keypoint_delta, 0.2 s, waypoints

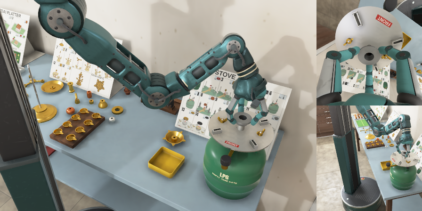R 271 624 757, 0 100 0, -83 0 56, 52, tips 0 -35 153, 30 17 152, -29 17 152. Base. Camera 928, 0 61 80, 100 0 0

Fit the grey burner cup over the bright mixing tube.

R500514500488500508512500492t500507498i493495498m508494498
